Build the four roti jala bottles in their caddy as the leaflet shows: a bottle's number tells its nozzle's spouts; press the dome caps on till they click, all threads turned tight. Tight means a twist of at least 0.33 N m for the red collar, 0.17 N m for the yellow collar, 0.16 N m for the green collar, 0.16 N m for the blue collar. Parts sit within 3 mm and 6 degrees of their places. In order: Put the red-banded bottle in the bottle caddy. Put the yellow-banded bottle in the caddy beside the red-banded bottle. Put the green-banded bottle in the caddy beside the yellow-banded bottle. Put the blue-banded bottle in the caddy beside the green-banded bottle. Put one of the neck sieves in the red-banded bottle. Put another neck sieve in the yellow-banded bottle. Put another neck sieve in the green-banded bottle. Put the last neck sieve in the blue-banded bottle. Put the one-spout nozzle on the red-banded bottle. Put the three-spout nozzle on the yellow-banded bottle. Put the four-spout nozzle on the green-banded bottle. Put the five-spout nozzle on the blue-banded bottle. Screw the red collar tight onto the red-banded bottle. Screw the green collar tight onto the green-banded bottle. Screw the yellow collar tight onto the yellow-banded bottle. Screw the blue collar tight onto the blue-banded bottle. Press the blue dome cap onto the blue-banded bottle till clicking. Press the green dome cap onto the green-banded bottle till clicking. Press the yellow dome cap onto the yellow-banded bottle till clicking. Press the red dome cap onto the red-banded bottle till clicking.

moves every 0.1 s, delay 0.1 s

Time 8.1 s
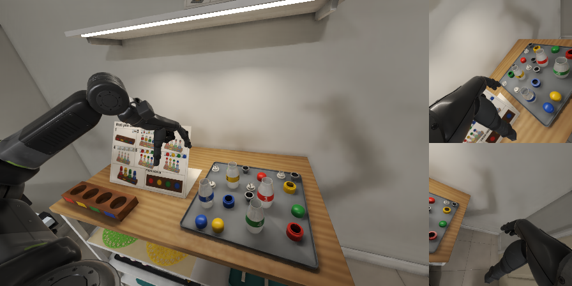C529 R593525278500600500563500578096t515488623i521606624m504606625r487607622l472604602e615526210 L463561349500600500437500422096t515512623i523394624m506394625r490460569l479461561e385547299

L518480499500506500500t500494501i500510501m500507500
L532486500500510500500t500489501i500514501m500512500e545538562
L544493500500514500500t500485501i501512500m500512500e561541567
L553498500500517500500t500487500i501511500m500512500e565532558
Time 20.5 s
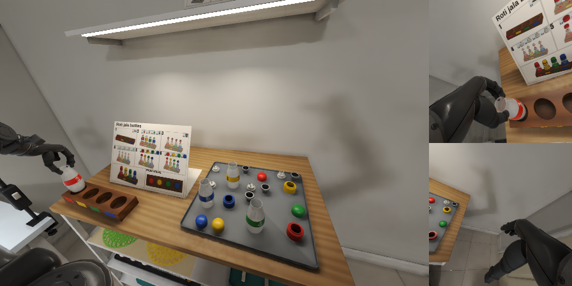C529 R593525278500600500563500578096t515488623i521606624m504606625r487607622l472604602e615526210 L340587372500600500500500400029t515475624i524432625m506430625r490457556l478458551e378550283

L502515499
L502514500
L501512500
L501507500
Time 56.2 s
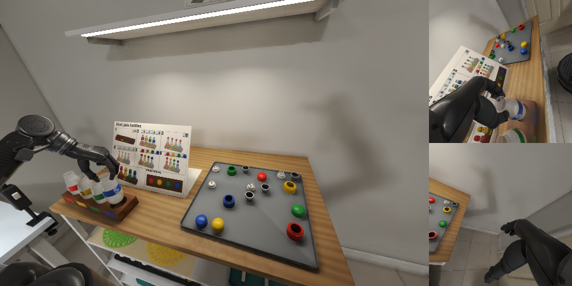C529 R593525278500600500563500578096t515488623i521606624m504606625r487607622l472604602e615526210 L396584352500600500406500466029t515475624i524432625m506431625r490457556l478458550e375561276

hold
hold
L501506500
L501513500
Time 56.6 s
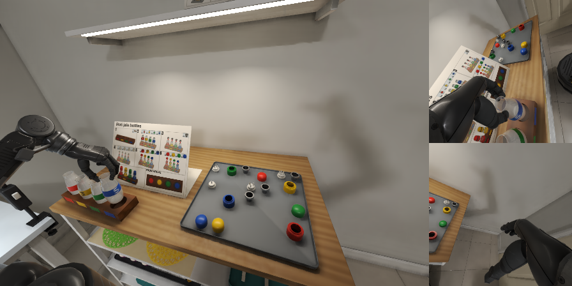C529 R593525278500600500563500578096t515488623i521606624m504606625r487607622l472604602e615526210 L397584352500600500406500466029t514475624i524432625m506431625r490457556l478458550e375561276

L501520500
L501521500
L501521499
L501517499
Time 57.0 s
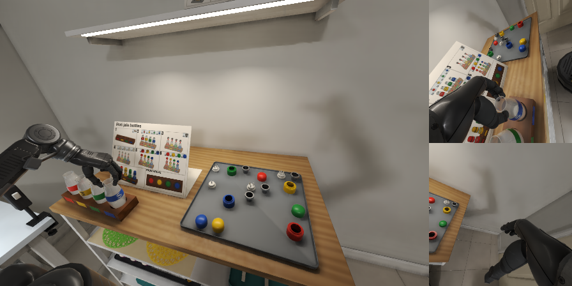C529 R593525278500600500563500578096t515488623i521606624m504606625r487607622l472604602e615526210 L396592352500600500406500466029t514475624i524432625m506431625r490457556l478458550e375563274

L501511499
hold
hold
hold
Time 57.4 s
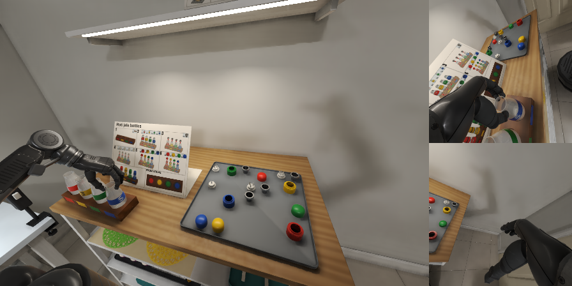C529 R593525278500600500563500578096t515488623i521606624m504606625r487607622l472604602e615526210 L396596352501600500406501466029t514475624i524432625m506431625r490457556l478458550e375564273

hold
L501500500t501492498i499503499m500504499
L501499500t501500500i500499500m500501500
Lt500501500m500499500
L501497500t500501500i500498500m500498500
L501488500t500501500i500498500m500497500
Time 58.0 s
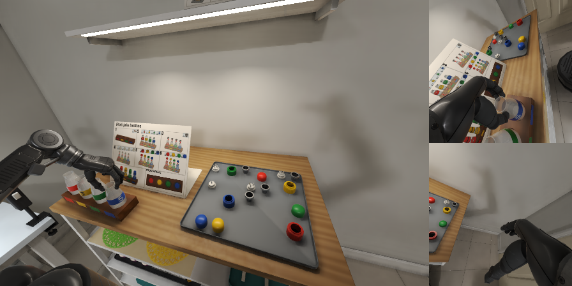C529 R593525278500600500563500578096t515488623i521606624m504606625r487607622l472604602e615526210 L396596352500600500406500466032t514478624i524431625m506430625r490457556l478458550e375564273

L503477500t500499500i500499500m500499500
L512467500500503501500t500505500i500494500m500495500r500501501l500501501
L524464500500505501500t500508500i500491500m500492500r500500503l501503503
L540473500500509500500t501507500r500501505l500501504
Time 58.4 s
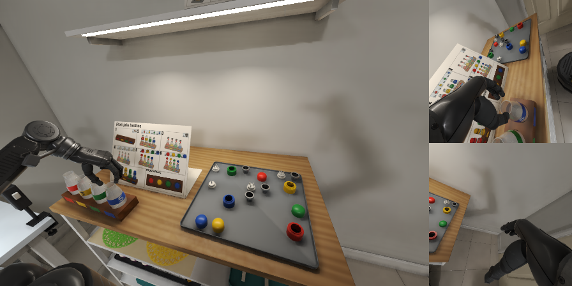C529 R593525278500600500563500578096t515488623i521606624m504606625r487607622l472604602e615526210 L399587352500600500405500468039t514480624i524426625m506426625r490457556l478459551e375562275

L551487501500511500500r500503505l500501503
L559496501500513500500r500502505l501501505
L561499501500513500500r500501504
L560499500500513500500r500500502l501500504
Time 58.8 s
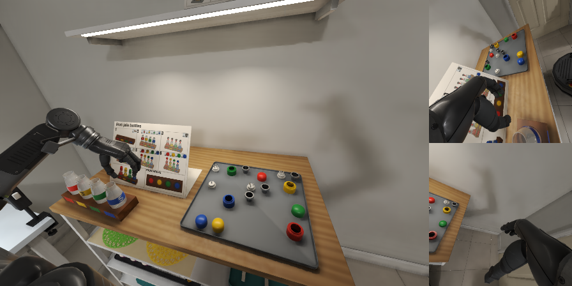C529 R593525278500600500563500578096t515488623i521606624m504606625r487607622l472604602e615526210 L418582353500600500402500482050t515485624i524421625m506421625r490460563l479461557e377560281

L560499500500513500500r500500502l500500502
L560498500500514499500
L560499501500513499500
L560499501500513499500
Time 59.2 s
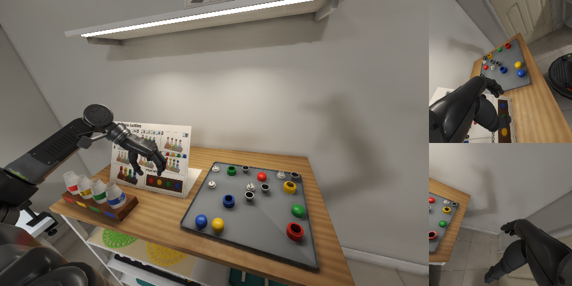C529 R593525278500600500563500578096t515488623i521606624m504606625r487607622l472604602e615526210 L440582353500600500400500500050t515486624i524421625m506421625r490460565l478461559e380559292

L560499501500513500500
L560499500500514500500
L559499500500513500500
L559499500500513499500
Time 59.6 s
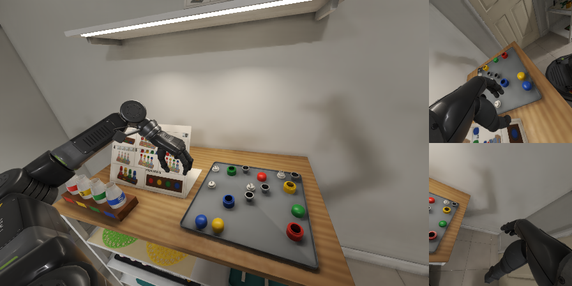C529 R593525278500600500563500578096t515488623i521606624m504606625r487607622l472604602e615526210 L463582354499600500402499518050t515486624i524421625m506421625r490460566l478461560e389558307

L559499500500513499500
L559499500501513499500e539495537
L559499500501513500500
L559498500501513500500
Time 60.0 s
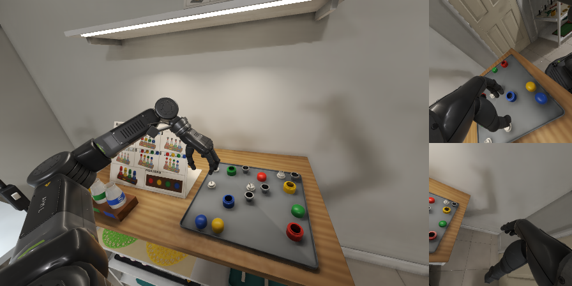C529 R593525278500600500563500578096t515488623i521606624m504606625r487607622l472604602e614526209 L485582354500600500406500534050t515486624i524421625m506421625r490460566l478461560e403557322

L559500499500513500500
L558504499500513499500
L557510499501512499500
L551522499501511500500
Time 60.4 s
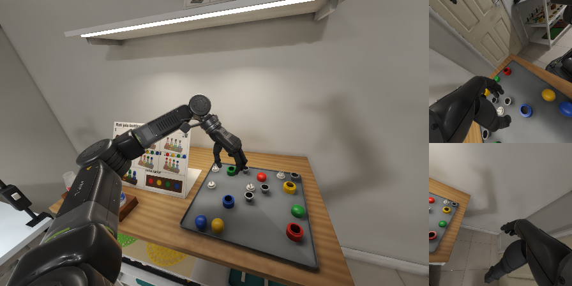C529 R593525278500600500563500578096t515488623i521606624m504606625r487607622l472604602e614526210 L507584355500600500414500550050t515486624i524421625m506421625r490460566l478461560e421556334

L543533499501509500500
L530543499500507500500e527514507
L518545499500504499500e516514504
L508539499500502499500
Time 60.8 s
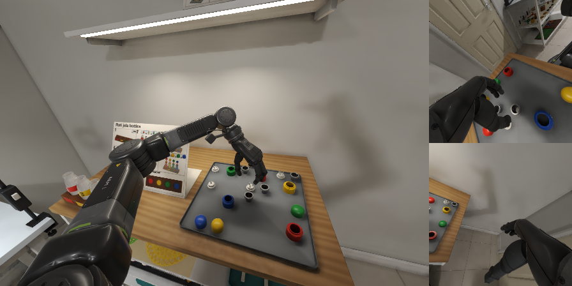C529 R593525278500600500563500578096t515488623i521606624m504606625r487607622l472604602e614526209 L522597355499600500420500560050t515486624i524421625m506421625r490460566l478461560e437560339

L502528499
L500515499
hold
hold
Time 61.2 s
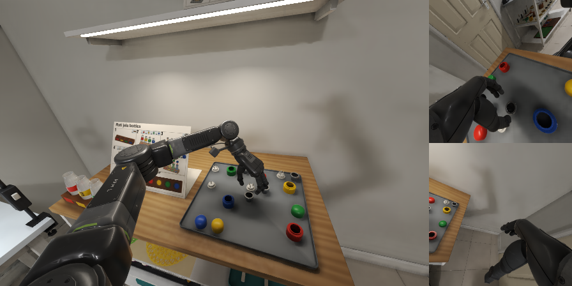C529 R593525278500600500563500578096t515488623i521606624m504606625r487607622l472604602e614526209 L524607355500600500420500561050t515486624i524421625m506421625r490460566l478461560e438564339

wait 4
L499498498
hold
hold
hold
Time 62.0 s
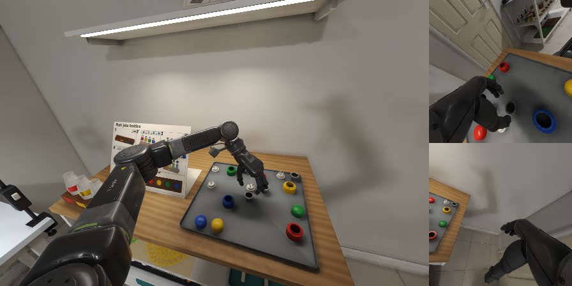C529 R593525278500600500563500578096t515488623i521606624m504606625r487607622l472604602e614526209 L524607355500600500420500560050t515486624i524421625m506421625r490460566l478461560e438564339

L499510499
L499521500
L499529499
L500526499501500500500
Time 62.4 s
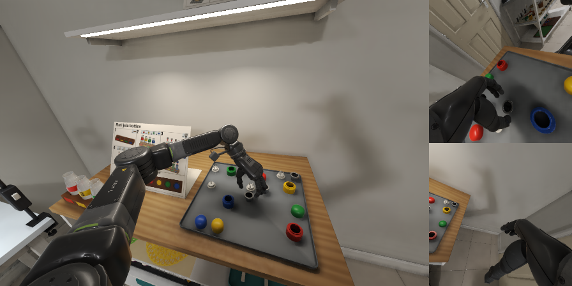C529 R593525278500600500563500578096t515488623i521606624m504606625r487607622l472604602e614526210 L523612355500600500420500560050t515486624i524421625m506421625r490460566l478461560e437565339

L500517499
L500507499
hold
Lt500497500i500503500m500503500
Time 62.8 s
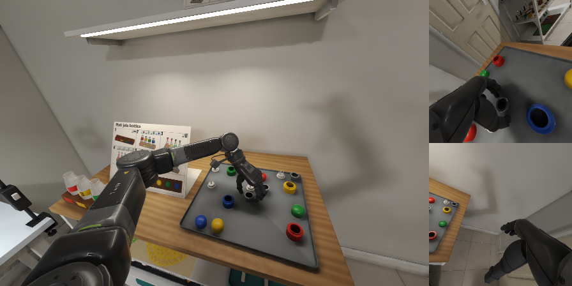C529 R593525278500600500563500578096t515488623i521606624m504606625r487607622l472604602e614526209 L523618355500600500420500560050t515486624i524421625m506421625r490460566l478461560e437568339

Lt500492500i500508500m500508500
Lt500488500i500512500m500512500
Lt500489500i500511500m500510500
Lt500497499i500502499m500502499
